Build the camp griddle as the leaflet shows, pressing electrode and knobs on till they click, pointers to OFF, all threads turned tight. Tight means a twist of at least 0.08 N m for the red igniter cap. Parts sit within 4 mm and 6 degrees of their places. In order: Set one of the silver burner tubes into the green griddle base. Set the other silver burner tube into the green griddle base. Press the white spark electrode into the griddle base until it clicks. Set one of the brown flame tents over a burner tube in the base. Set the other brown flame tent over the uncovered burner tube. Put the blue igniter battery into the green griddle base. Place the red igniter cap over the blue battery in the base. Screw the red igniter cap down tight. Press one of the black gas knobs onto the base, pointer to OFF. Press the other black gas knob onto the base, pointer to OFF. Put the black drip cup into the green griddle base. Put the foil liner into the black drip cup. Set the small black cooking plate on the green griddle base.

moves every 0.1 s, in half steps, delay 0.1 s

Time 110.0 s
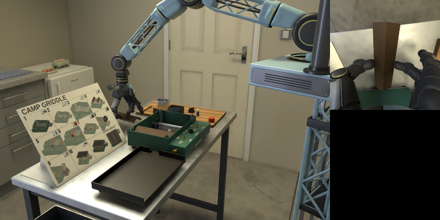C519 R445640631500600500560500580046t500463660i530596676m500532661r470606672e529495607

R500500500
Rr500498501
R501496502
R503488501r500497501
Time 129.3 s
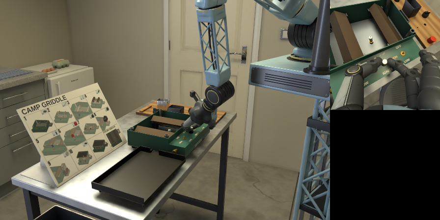C519 R527633571470574560584490554012t500480676i530598675m500515678r470595677e538468512

R500498500t500499500
R501494502t500497500m500502500
R501488502
R500480500t500499500i500513492m500503500r500515492
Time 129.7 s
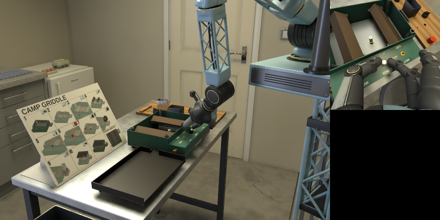C519 R527632571470574560584490554014t500479676i530598675m500516678r470595677e538467512

R502472499i500516490m500503500r500520488
R502468499i500516490r500521487
R501470502i500515489r500516489
R498480501i500512491r500511491
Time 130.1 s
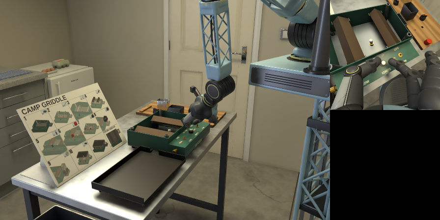C519 R527627571470574560584490554019t500478676i530612667m500520678r470612667e542461513

R500492500r500507494
Ri500504496
Rr500503498
Ri500501499
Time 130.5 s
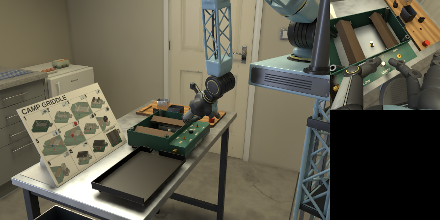C519 R527624571470574560584490554019t500478676i530624658m500520678r470623658e544458514

R501496502
R500490504
R498484515496500498500r500501499e509478515
R497480534492500495500
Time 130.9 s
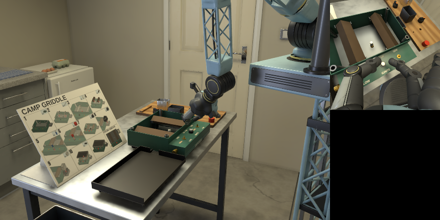C519 R527623571470574560584490554019t500478676i530625657m500520678r470623658e544458514

R496480556489498493500t500496500m500504500e507462559
R496486572484498489500t500493500m500507500r500502498e503462582
R498490578481498488500t500490500m500510500e499462603
R504494577481498488500e501466614
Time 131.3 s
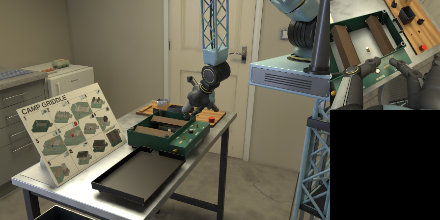C519 R526620582474580554583490555024t500475676i530625657m500523678r470623658e545450526

R510498571482496490500
R512500567482496490500
R514502566482498490500
R519504563482498490500
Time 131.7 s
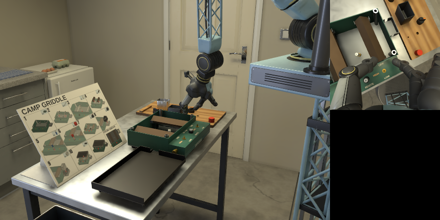C519 R528619597479588542581491559039t500468676i530625657m500530678r470623659e546444550

R524506560482496490500
R526506559482496490500
R529506557485498490500
R532508553485498490500
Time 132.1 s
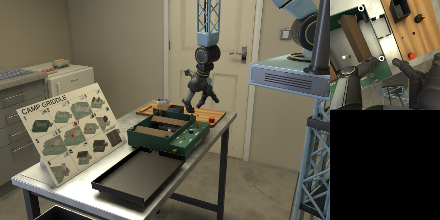C519 R533621610485594530579493561040t500468676i530625657m500530678r470623659e551441573

R536510548483498491500
R539510549483496491500
R540512548483496491500
R546514545483498491500
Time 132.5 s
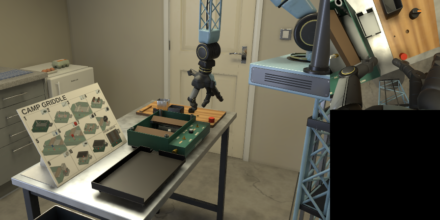C519 R541623621491598519577495564040t500468676i530625657m500530678r470623659e557441592

R550518545482498490500
R551520542483496491500
R548524537484498493500
R540524528488498496500
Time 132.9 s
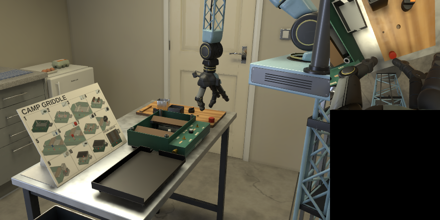C519 R552627630497600507575498566040t500468676i530625657m500530678r470623659e565444610

R524520516493498497500
R511512507496500498500
hold
hold
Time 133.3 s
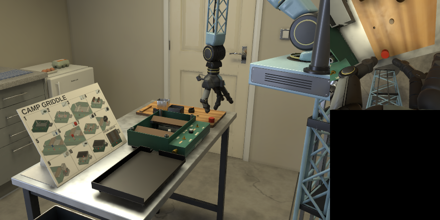C519 R558631634500600500574500567040t500468676i530625657m500530678r470623659e569447620

hold
R501508497
R501520497
R502536499
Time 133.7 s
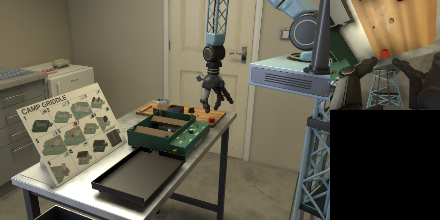C519 R558632633500600500574500567040t500468676i530625657m500530678r470623659e569448620

R500546500501500502500
R500548500
R500542500
R500528500
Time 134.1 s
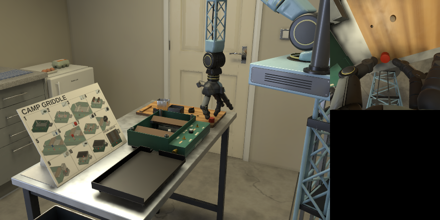C519 R558641633500600500574500567040t500468676i530625657m500530678r470623659e565456626

R500516500
hold
R502502499
hold
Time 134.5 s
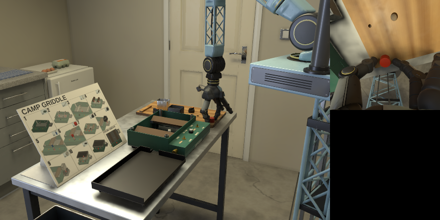C519 R558645633500600500574500567040t500468676i530625657m500530678r470623659e564460629

hold
Rt500502500m500498500r500502498
Rt500505500m500495500
hold
Rt500505500m500495500
Rt500501500m500499500
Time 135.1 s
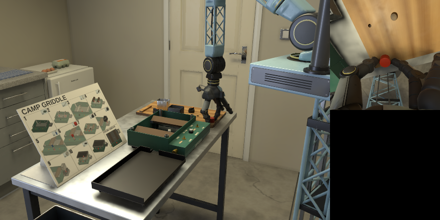C519 R558645633500600500574500567033t500471676i530625657m500527678r470622659e564460629

Rt500504499i500497502m500494498r500501499
Rt500501500i500500499m500499500r500503497
Ri500501500m500498500
Rt500504499i500499501m500495499r500502498
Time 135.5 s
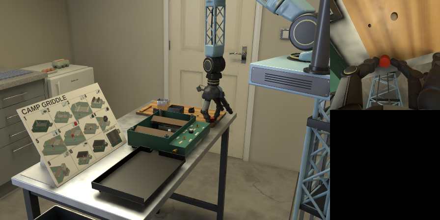C519 R558645633500600500574500567027t500473676i530622658m500524677r470621660e564460629

Rt500507498i500496504m500490497r500497502
R500498500i500493506m500489497r500493505
R500492500t500508498i500492506m500489497r500492506
R499482498i500492506r500495503
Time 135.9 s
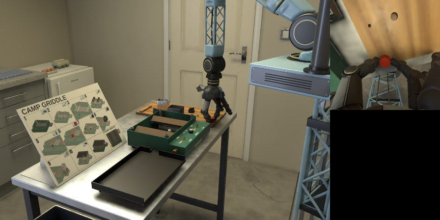C519 R558645633500600500574500567025t500475675i530620661m500523678r470615665e564460629

R497466490500498500500i500492506r500499501
R489452478500496500500i500492505m500489496r500501500
R477446453500494500500i500492505
R464444433500492500500i500492505r500501499
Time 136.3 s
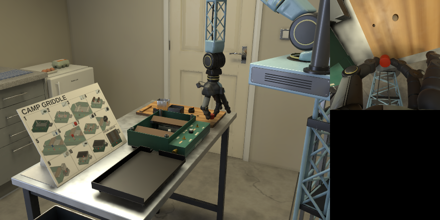C519 R557638631499600500574500568025t500475675i530611668m500523678r470607671e565454624

R457450412501490497500i500492505r500498501
R450460401502488499500i500492505r500496502
R446470395500488500500i500492504r500495503
R447476396500488500500
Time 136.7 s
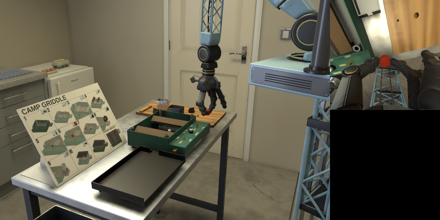C519 R548628613500600501569499573024t500475676i530601673m500523678r470606671e560444603

R448482398499486498500r500496502e477486407
R449486395499486498500i500498501e481492414
R448492398498488501500e478496413
R450500404498488501500r500497501e475504415
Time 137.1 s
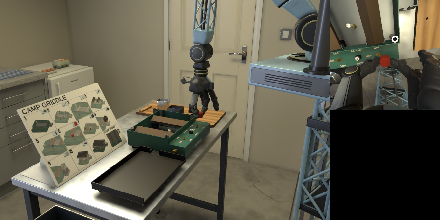C519 R536624591500600501561499579024t500475676i530596676m500523678r470601674e554441582

R460512421500490500500e475514435
R471520443500492500500i500499500r500497501e475520459
R483520468r500496501e480518482
R495516487e485514498
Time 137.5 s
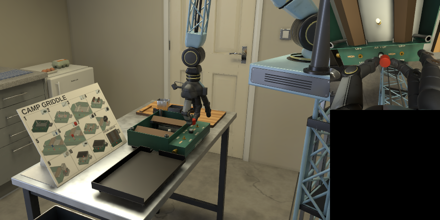C519 R527626574500600501555499583024t500475676i530595676m500523678r470598675e548443566

R498510497e493508504
Re499502505
hold
hold
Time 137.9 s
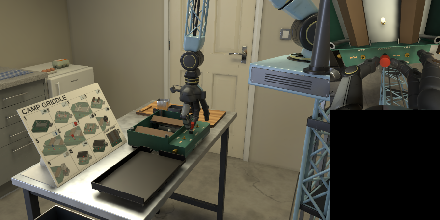C519 R526628572500600501555499583024t500475676i530594676m500523678r470594676e546445566

R503502501
R502506499499500503500
R502510499
R503514501
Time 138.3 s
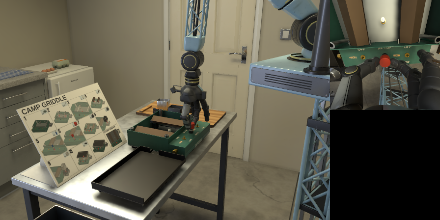C519 R526629572499600501555500584024t500475676i530594676m500523678r470594676e546445567

R502516499
R500516500
R500512500
R500508500500506500500
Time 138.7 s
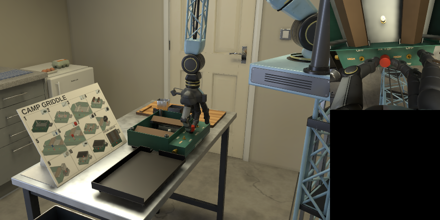C519 R526632572499600501555500583024t500475676i530594676m500523678r470594676e544448568

R500504500500542500500
R500500500500578500500
R502498499500584500500
R502500499500570500500
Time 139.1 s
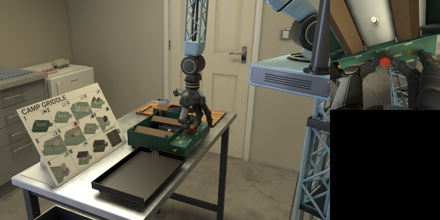C519 R526633572499600501577500564025t500475676i530594676m500523678r470594676e543449567

R502500499500548500500
R502498499500526500500
R502498499500510500500
hold
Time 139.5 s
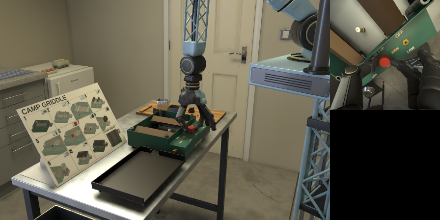C519 R526633572499600501595500530025t500475676i530594676m500522677r470594676e542449565

R500498500500500500500
hold
Rt500505498m500492497
Rt500502499m500497499
Rt500499500m500501500
R502496499
Rt500499500m500501500
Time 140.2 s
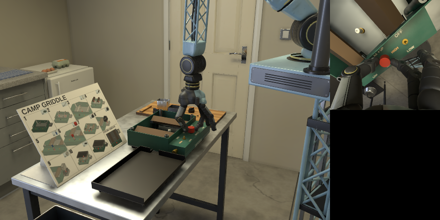C519 R526633572499600501596500529026t500474676i530594676m500523678r470594676e542449565

Rt500499500
Rt500498500i500502499m500501500r500502499
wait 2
Ri500513493m500501500r500512494
Ri500517491m500501500r500516491
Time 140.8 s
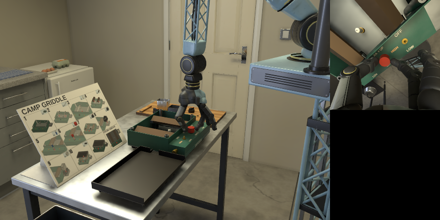C519 R526633572499600501596500529031t500471676i530596675m500525678r470596675e543449565

R500498500i500517490r500521488
R500490500i500515490m500501500r500514491
R500482500i500513490r500512491
R500478500i500510492r500507494
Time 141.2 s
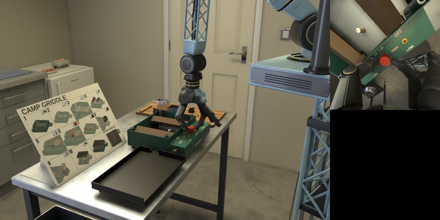C519 R526631572499600501596500529032t500471676i530616664m500526678r470617663e543448564

R501480502499492498500t500502500i500506495m500499500r500506495
R499486503499450498500t500505500i500503497m500495500
R499492503498406501500
R499498503498386501500t500505500m500495500r500501499
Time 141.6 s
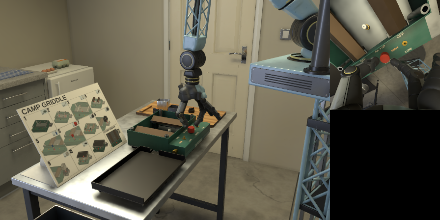C519 R526628572500600500586500552027t500473676i530624657m500524678r470624657e546445563

R501500502500384500500t500502500m500498500
R499500498500382500500t500505498i500498502m500494498r500497503
R499500498500382500500t500501500i500501500m500500501r500501500
R499500503500384500500t500503499i500499501m500496499r500499501
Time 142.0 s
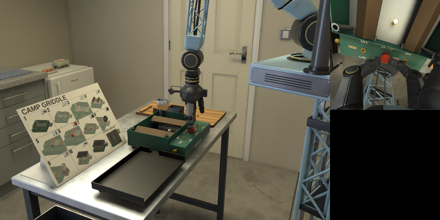C519 R526627572500600500514500599018t500478675i530624657m500519677r470624658e547444568

R501500502500384500500t500500501i500501499m500501501r500501499
R499500498499382498500t500501500i500499500m500498499
R499500498499382498500t500500501i500501499m500501501r500502498
R498500501498384501500
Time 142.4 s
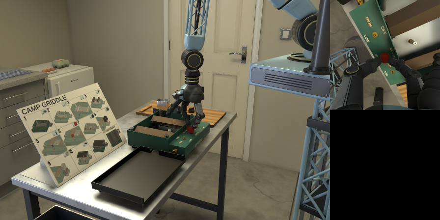C519 R526628572500600500432500574017t500478676i530624657m500518677r470623659e547445572

R500500500498384501500
R502500499500384500500r500503497e504504535
R500500500500384500500
R500500500500380500500
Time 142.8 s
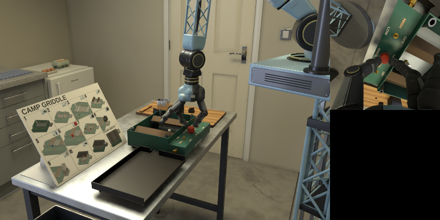C519 R526628572500600500400500497018t500478676i530625657m500520678r470622659e548445578

R500500500500382500500
R500500500500388500500
R500500500500392500500
R501500502499398498500
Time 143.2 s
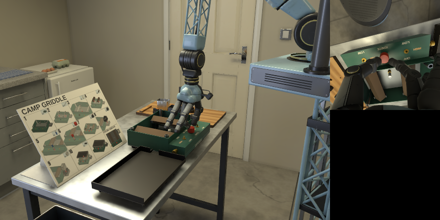C519 R526628572500600501439500421018t500478676i530625657m500520678r470622659e550446587

R503500501499402498500
R500502500498406501500
R500500500498410501500
R502500499500410500500
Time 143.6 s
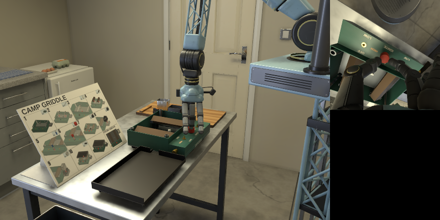C519 R526628572500600500508500400018t500478676i530625657m500520678r470622659e552449598

R503500501500410500500
R503500501500412500500
R501500502500420500500e509512534
R500500500500450500500
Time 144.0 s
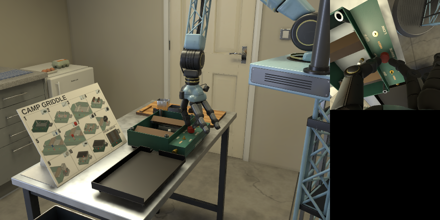C519 R526628572500600501567500426018t500478676i530625657m500520678r470622659e554451605

hold
R500500500500498500500
hold
hold
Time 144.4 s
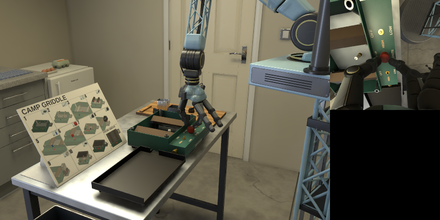C519 R526628572500600501578500437018t500478676i530625657m500520678r470622659e555453608

R500506500
R500514500500506500500
R500512500500536500500
R500506500500568500500
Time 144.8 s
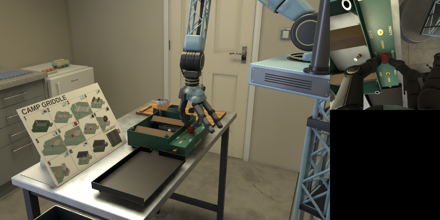C519 R526629572500600500575500433018t500479676i530625657m500519678r470622659e554454608

R499508498500582500500
R500508500500586500500
R500506500500590500500
R500506500500590500500e488496472
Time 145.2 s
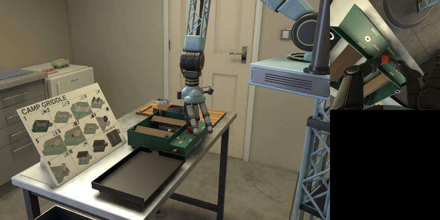C519 R526629572500600500523500403018t500478676i530625657m500519678r470622659e552452603

R499508498500590500500
R500508500500592500500m500501500
R500506500500596500500
R500506500499598498500
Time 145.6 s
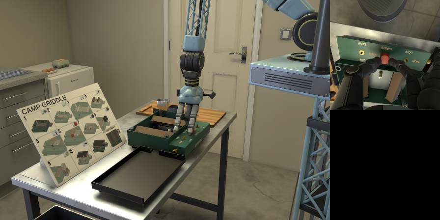C519 R526629572500600501457501410018t500478676i530625657m500519678r470622659e550450596

R500506500499604498500
R500506500500612500500
R499506498501618502500m500500501
R499506498500620500500t500499500
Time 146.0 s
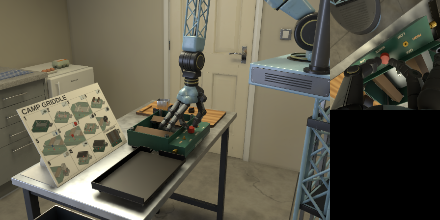C519 R526629572501600500406501467018t500479676i530625657m500520677r470622659e548448587

R499506498500620500500
R500506500500620500500
R499506498501620502500
R500506500501620502500
